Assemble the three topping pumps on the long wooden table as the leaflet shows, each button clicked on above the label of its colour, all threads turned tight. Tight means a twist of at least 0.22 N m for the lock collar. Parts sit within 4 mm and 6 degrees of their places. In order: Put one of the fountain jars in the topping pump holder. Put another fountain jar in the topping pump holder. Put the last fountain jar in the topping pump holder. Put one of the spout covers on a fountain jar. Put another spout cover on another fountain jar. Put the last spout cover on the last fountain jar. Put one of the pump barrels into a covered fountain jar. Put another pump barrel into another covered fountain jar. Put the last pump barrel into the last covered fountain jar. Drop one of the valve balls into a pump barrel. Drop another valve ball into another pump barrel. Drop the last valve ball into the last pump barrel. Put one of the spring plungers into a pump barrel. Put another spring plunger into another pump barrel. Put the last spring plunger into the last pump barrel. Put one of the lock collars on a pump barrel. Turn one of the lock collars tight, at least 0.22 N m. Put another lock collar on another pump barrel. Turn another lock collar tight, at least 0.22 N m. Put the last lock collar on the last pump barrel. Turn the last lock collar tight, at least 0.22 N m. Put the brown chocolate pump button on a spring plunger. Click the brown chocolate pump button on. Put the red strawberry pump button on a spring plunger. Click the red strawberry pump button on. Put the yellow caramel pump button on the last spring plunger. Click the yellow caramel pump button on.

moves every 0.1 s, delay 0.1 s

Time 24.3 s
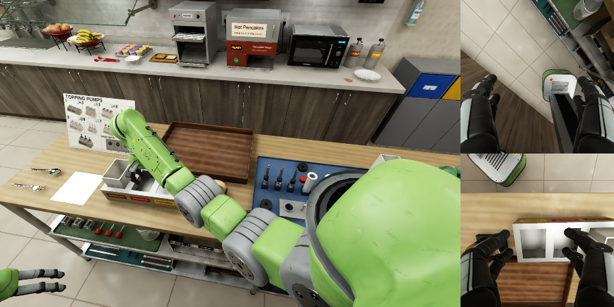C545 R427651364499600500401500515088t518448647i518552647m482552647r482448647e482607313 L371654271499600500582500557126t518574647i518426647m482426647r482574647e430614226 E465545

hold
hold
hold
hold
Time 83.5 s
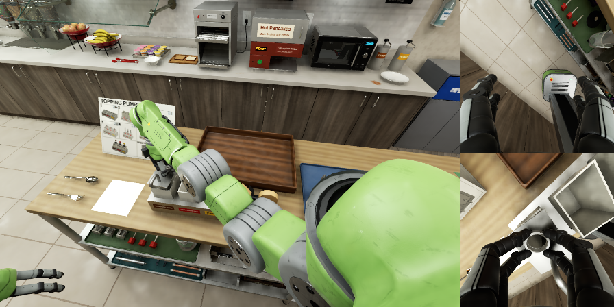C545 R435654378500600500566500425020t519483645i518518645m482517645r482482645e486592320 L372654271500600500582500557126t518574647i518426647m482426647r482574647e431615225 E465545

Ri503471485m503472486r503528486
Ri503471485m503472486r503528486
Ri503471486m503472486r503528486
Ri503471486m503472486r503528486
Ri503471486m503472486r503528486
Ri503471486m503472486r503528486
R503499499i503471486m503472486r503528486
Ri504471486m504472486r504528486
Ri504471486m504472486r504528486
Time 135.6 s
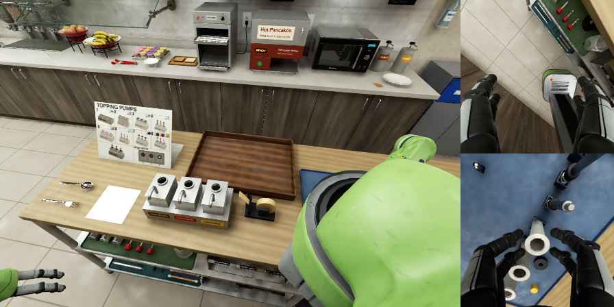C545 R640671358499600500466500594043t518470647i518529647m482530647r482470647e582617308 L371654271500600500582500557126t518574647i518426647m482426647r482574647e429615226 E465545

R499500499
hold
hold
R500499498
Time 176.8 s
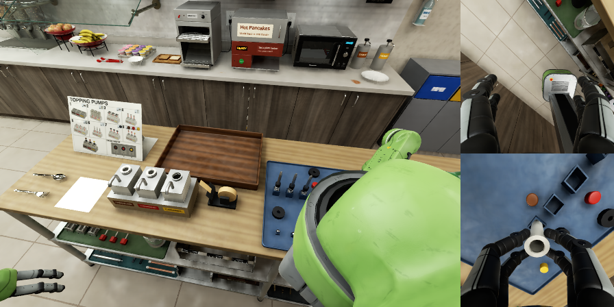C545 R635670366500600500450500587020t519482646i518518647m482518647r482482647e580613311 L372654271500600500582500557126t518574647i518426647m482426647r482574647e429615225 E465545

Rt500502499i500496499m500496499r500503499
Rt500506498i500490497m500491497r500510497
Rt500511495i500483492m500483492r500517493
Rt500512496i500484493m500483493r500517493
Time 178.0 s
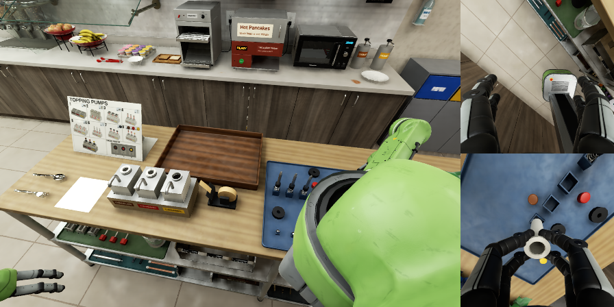C545 R635653366501600501450500587005t519489644i518510644m482511644r482488644e581605312 L372654271500600500582500557126t518574647i518426647m482426647r482574647e429615225 E465545

R498431501
R493432504499498501500
R482439512499495500500
R467452522500492500500
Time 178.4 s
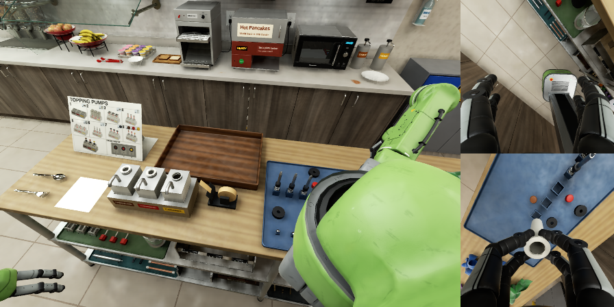C545 R633626368500600501449500586005t519489644i518510644m482511644r482488644e581586315 L372654271500600500582500557126t518574647i518426647m482426647r482574647e429615226 E465545

R454470531500489501500
R447484536500488501500e474479517 Le500501500
R444495536499487500500
R443498534500487500500
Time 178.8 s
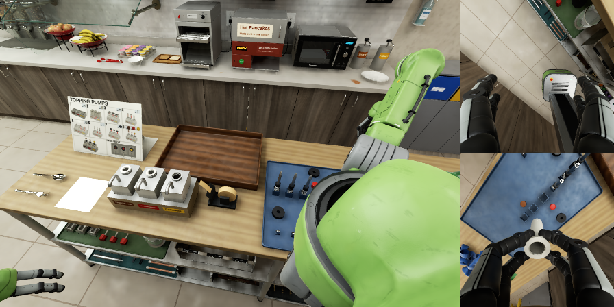C545 R615616381500600500436500577005t519489644i518510644m482511644r482488644e571579322 L372654271500600500582500557126t518574647i518426647m482426647r482574647e429616226 E465545

R442500531500486501500
R440499528501486501500
R439498524501487500500
R437498522501487500500
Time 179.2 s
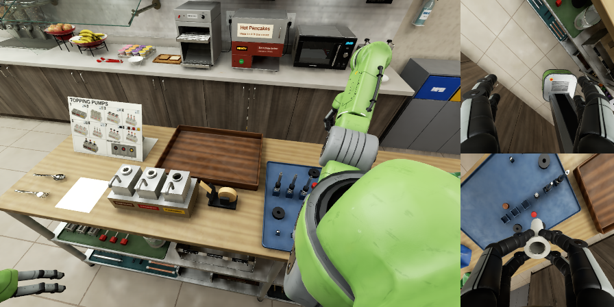C545 R590617394500600500423500563005t519489644i518510644m482511644r482488644e559579327 L372654271500600500582500557126t518574647i518426647m482426647r482574647e429616225 E465545

R436498519500487500500
R434498516500486501500
R434498513500486501500
R434499509500487501500
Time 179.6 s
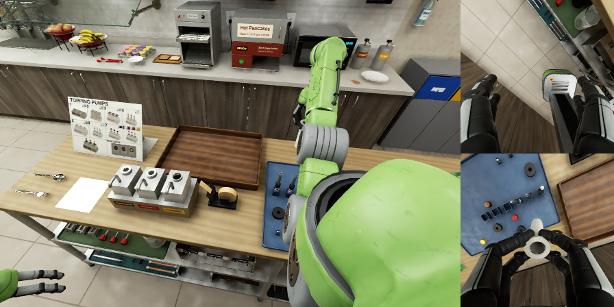C545 R564616402500600500412500547005t519489644i518510644m482511644r482488644e547579331 L372654271500600500582500557126t518574647i518426647m482426647r482574647e430616225 E465545

R433499506500487500500
R433499503501487500500i500490497m500486494r500514494
R433498499501487501500
R433498496500486501500
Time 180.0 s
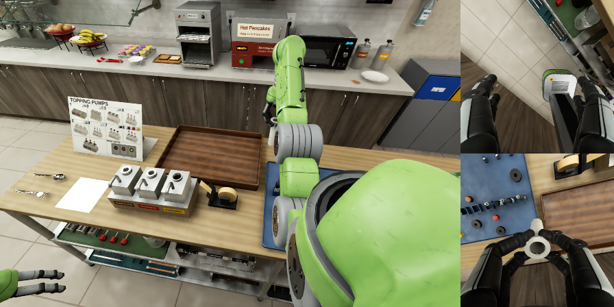C545 R537617406501600500405501530005t519489644i518510644m482511644r482488644e533580332 L372654270500600500582500557126t518574647i518426647m482426647r482574647e430616225 E465545

R433498492500486501500
R433499490500486500500
R434499486500487500500
R435499483500487501500
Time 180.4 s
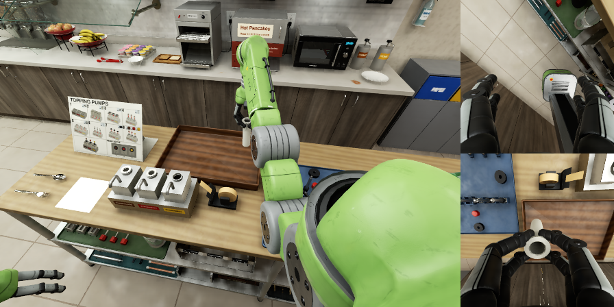C545 R509616403501600500401501511005t519489644i518510644m482511644r482488644e520580331 L372654271500600500582500557126t518574647i518426647m482426647r482574647e430616225 E465545

R436499479500487501500
R436499477500486501500
R438498474500486500500
R439498471500486500500
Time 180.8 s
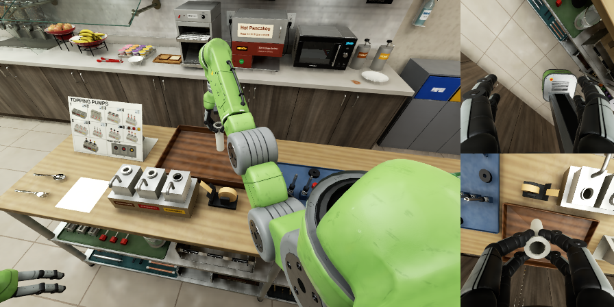C545 R483617395500600500400500492005t519489644i518510644m482511644r482488644e508581327 L372654270500600500582500557126t518574647i518426647m482426647r482574647e430616225 E465545

R441499468500487501500
R443500465500487501500
R447505465500487501500
R452514468500488501500
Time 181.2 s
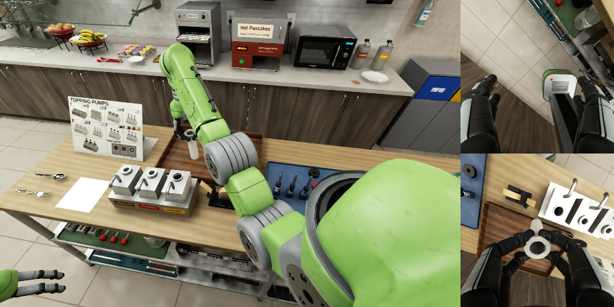C545 R459617382500600501404500473005t519489644i518510644m482511644r482488644e496582320 L372654270500600500582500557126t518574647i518426647m482426647r482574647e431616225 E465545

R466522477499492501500
R484525488500496500500
R498522497500499500500
R502516499
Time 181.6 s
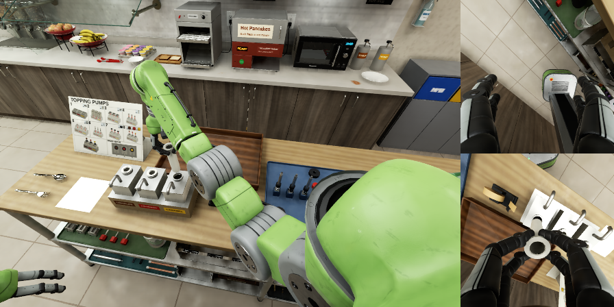C545 R447626375501600500407501463005t519489644i518510644m482511644r482488644e492590318 L373655271500600500582500557126t518574647i518426647m482426647r482574647e431616225 E465545

R503507500
R502502499500500501500
hold
hold
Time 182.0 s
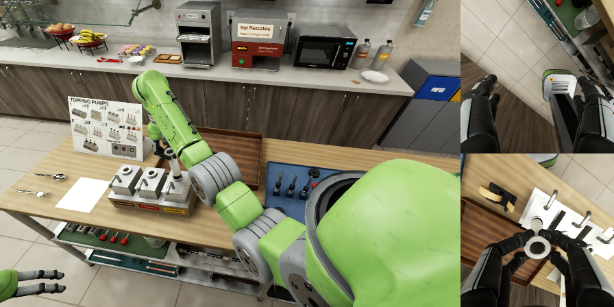C545 R447629375500600500407500463005t519489644i518510644m482511644r482488644e492592317 L372654270500600500582500557126t518574647i518426647m482426647r482574647e430616225 E465545

hold
hold
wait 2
R502499499
R503499499
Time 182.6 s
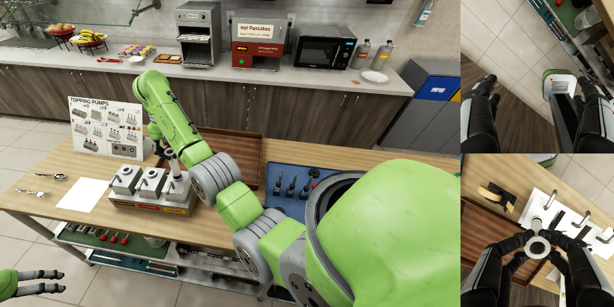C545 R447629375500600500407500463005t519489644i518510644m482511644r482488644e492592317 L372654271500600500582500557126t518574647i518426647m482426647r482574647e431616225 E465545

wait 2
R502499499
hold
R502500499
R501506498501500501500
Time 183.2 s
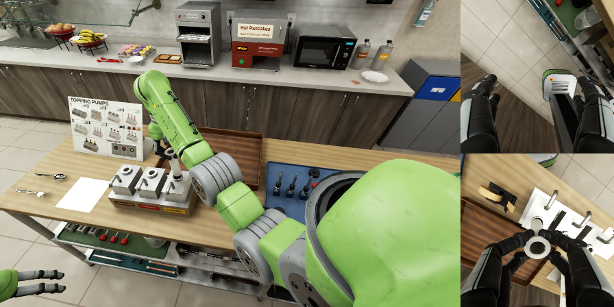C545 R447629375500600500407500463005t519489644i518510644m482511644r482488644e493592317 L372654271500600500582500557126t518574647i518426647m482426647r482574647e431616225 E465545

R501512497502500502500e503513496
R501517497502500502500e504513496
R501518498e503510496
R501525499e502513497
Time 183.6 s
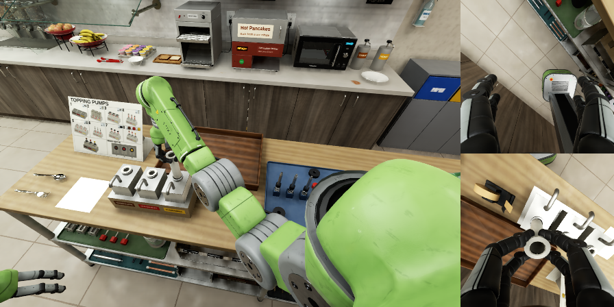C545 R447635375498600502407498463005t519489644i518510644m482511644r482488644e494597315 L372655271500600500582500557126t518574647i518426647m482426647r482574647e431616225 E465545

R501532499e502520498 Le499499501
R501537499
R501537499
R501532499
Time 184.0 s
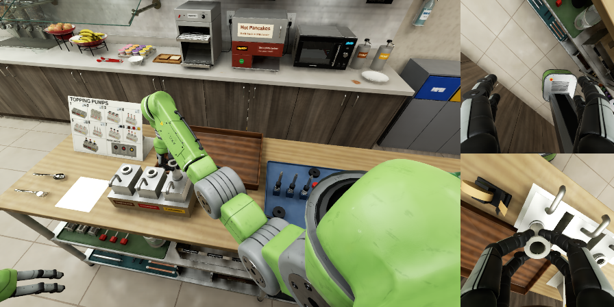C545 R447647375498600502407499463005t519489644i518510644m482511644r482488644e495605314 L372654271500600500582500557126t518574647i518426647m482426647r482574647e431615225 E465545

R502526499
R502517499
R502510499
R501503499
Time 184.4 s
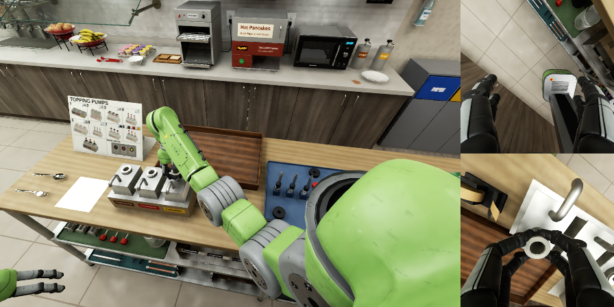C545 R447657375498600502407499463005t519489644i518510644m482511644r482488644e495610314 L372654271500600500582500557126t518574647i518426647m482426647r482574647e431615225 E465545

Rt500505498i500490495m500486493
hold
hold
hold
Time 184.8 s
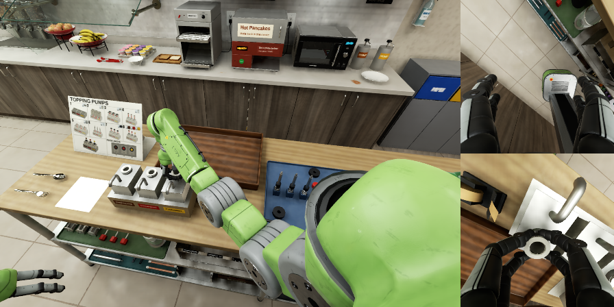C545 R447657375497600502407498463004t519489644i518509644m482511644r482488644e495610314 L372654271500600500582500557126t518574647i518426647m482426647r482574647e430615225 E465545

Rt500503499i500495498m500493497r500507497
Rt499500500i500499500m500500501r500500501
Rt500499500i500501500m500501500r500499500
Rt500498500i500501500m500501500r500498500
